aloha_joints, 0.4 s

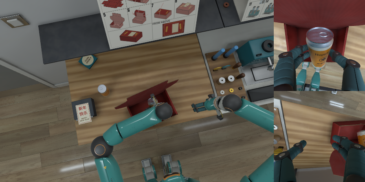R joints 121 85 -91 110 108 -72 -55, 494 -236 192, 13 18 -97, -25 96 14, 70, tips 0 -44 146, 12 43 147, -12 43 147. L joints 113 38 -71 90 -92 93 -1, 519 5 164, 15 3 -99, 21 -98 0, 47, tips 0 32 145, 12 -32 147, -12 -32 146. Torso joints 425. Base. Camera 449 119 1193, 18 -3 -98, -20 -98 0
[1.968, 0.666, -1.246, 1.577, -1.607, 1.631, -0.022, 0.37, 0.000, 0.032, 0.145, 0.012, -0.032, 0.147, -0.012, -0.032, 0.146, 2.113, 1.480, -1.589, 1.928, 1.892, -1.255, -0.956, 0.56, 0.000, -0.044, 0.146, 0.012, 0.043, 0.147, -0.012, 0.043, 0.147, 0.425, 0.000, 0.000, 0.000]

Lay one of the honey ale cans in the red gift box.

[1.883, 0.567, -1.297, 1.449, -1.660, 1.547, -0.062, 0.25, 0.000, 0.016, 0.141, 0.012, -0.019, 0.144, -0.012, -0.019, 0.144, 2.112, 1.482, -1.589, 1.928, 1.892, -1.254, -0.958, 0.56, 0.000, -0.044, 0.146, 0.012, 0.043, 0.147, -0.012, 0.043, 0.147, 0.425, 0.000, 0.000, 0.000]
